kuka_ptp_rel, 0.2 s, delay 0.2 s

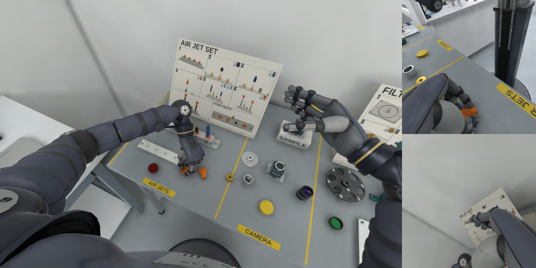R joints 4 18 4 140 -116 61 -109, 430 -86 1225, 8 100 -3, 100 -8 -6, 96, tips 15 -12 123, 21 106 124, 4 106 125, -13 107 122, -28 104 102. L joints 44 33 -63 81 95 -96 -71, 380 158 875, -37 21 -91, 49 87 0, 3, tips 15 -34 124, 16 -59 125, 6 -44 71, -10 -40 63, -21 -39 57. Torso joints 800. Base. Head 16 54. Camera 121 20 1502, 56 16 -81, 27 -96 0

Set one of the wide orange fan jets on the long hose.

R: PTP_REL {A1 -0.03, A2 0.00, A3 0.01, A4 0.09, A5 -0.02, A6 0.02, A7 0.04}
L: PTP_REL {A1 0.43, A2 1.87, A3 1.32, A4 3.73, A5 0.37, A6 0.22, A7 1.34}
L: GRIP(0.4)
L: SET_middle({middle_x 0.0, middle_y -0.1, middle_z -1.0})
L: SET_ring({ring_x 0.0, ring_y -0.4, ring_z -0.9})
